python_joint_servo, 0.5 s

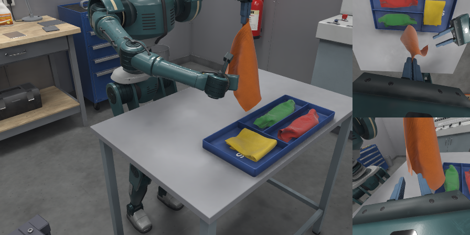R joints 77 17 -87 40 -24 96 -101, 517 -33 218, -51 82 -25, 85 53 -1, 34. L joints 136 17 -123 77 -44 87 35, 489 96 395, 1 -1 -100, -19 -98 1, 2. Torso joints 467. Base. Camera 1197 -885 665, -65 58 -49, 68 74 -2
right.servo_j([1.342, 0.299, -1.511, 0.698, -0.414, 1.675, -1.764])
right.gripper.move(0.034)
left.servo_j([2.377, 0.295, -2.151, 1.345, -0.772, 1.510, 0.611])
left.gripper.move(0.002)
torso.move(0.467)
base.move(0.000, 0.000, 0.000)

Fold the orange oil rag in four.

right.servo_j([1.341, 0.299, -1.511, 0.702, -0.414, 1.670, -1.762])
left.servo_j([2.377, 0.295, -2.151, 1.345, -0.772, 1.510, 0.612])
left.gripper.move(0.000)
